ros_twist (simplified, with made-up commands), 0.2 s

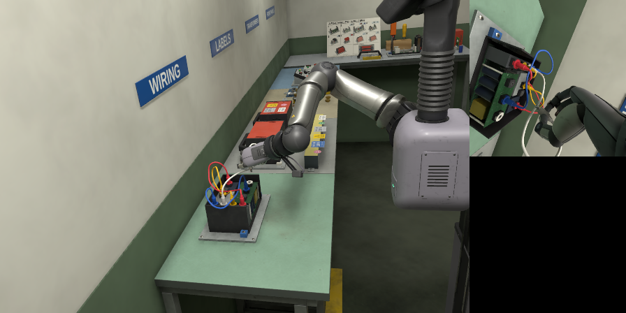R 509 -84 1033, 39 -73 -56, 88 48 0, 1, tips 16 29 90, 16 46 92, 6 38 53, -8 36 47. Base. Camera 236 927 1523, 27 -87 -40, -96 -24 -12

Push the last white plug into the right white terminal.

twist: {linear: {x: 0.062, y: -0.173, z: -0.061}, angular: {x: -0.34, y: -0.16, z: -0.53}}
gripper: {position: 0.000}
thumb: {thumb_x: -0.001, thumb_y: -0.008, thumb_z: 0.010}
index: {index_x: 0.001, index_y: 0.010, index_z: 0.010}
middle: {middle_x: 0.000, middle_y: 0.000, middle_z: 0.000}
ring: {ring_x: 0.000, ring_y: 0.000, ring_z: 0.000}
cmd_vel: {linear: {x: 0.000, y: 0.000}, angular: {z: 0.00}}
